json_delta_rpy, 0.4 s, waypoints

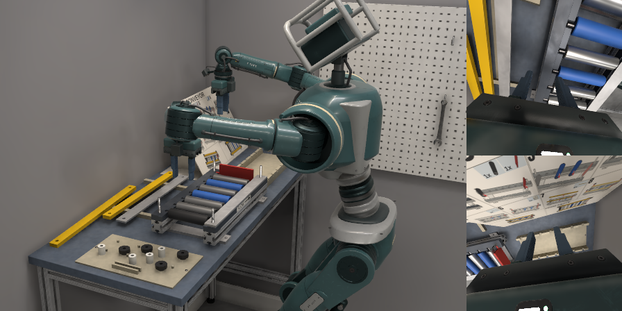R 540 -342 1020, 1 -1 -100, -2 -100 1, 38. L 479 91 921, -1 0 -100, -100 0 1, 46. Base. Camera -318 1537 1586, 37 -86 -34, -92 -40 1

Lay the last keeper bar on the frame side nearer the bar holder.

{"right": {"position": {"x": 0.0, "y": -0.1, "z": -0.4}}, "left": {"position": {"x": 115.0, "y": 14.7, "z": 0.0}, "rotation": {"roll": 0.0, "pitch": -0.4, "yaw": 0.0}}, "base": {"forward": 0.0, "left": 0.1, "turn_left": 0.0}}
